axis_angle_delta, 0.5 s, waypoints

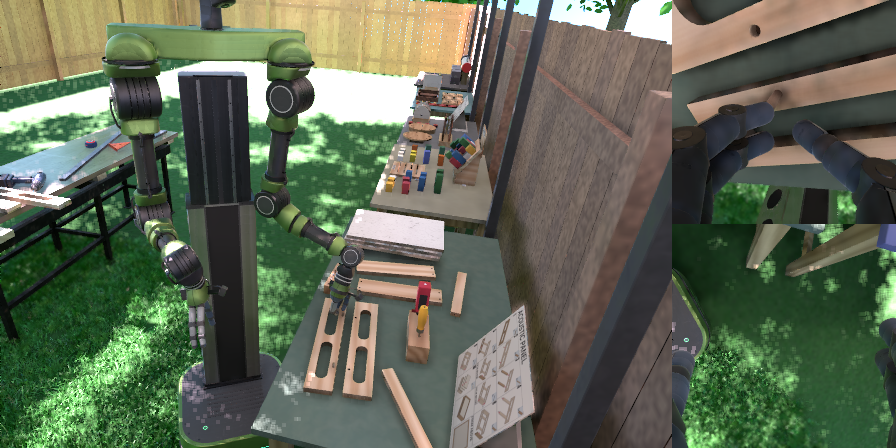R 425 -93 989, 33 9 -94, 92 -27 29, 126, tips 0 -75 146, 12 74 147, -12 74 147. L 231 376 835, -25 8 -96, 64 -73 -23, 13, tips 0 15 145, 12 -16 147, -12 -14 146. Base. Camera 1468 -78 1867, -84 29 -46, 30 95 6

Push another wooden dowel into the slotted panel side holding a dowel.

right position: -0.1 -0.1 0.0
left position: -0.4 -0.1 -2.7; rotation: -0.77 -0.57 -0.29 0.1; gripper: 1.4; thumb: 0.0 0.0 0.1; index: 0.0 0.2 -0.1; middle: 0.0 0.0 0.0
base: 0.0 0.0 0.0
